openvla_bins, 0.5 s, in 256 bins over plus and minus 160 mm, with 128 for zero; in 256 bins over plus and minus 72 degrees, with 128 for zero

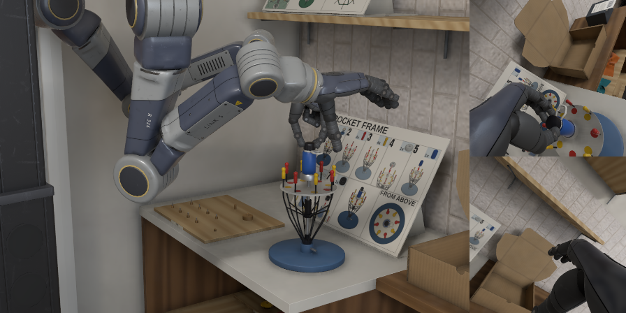R 216 -58 1146, 50 73 47, 72 -65 24, 96, tips 15 -12 123, 21 106 124, 4 106 125, -13 107 122, -28 104 102. L 165 -34 1472, 0 97 24, -100 -1 6, 17, tips 18 -31 124, 23 -64 126, 6 -61 124, -10 -42 56, -22 -42 51. Base. Camera 597, 0 -97 -24

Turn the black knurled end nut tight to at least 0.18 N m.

128 128 128 128 128 128 255 128 128 128 128 128 128 128 128 128 128 128 128 128 128 128 128 129 128 128 147 133 6 126 130 130 128 127 128 128 127 130 128 128 128 128 128 128 128 128 128
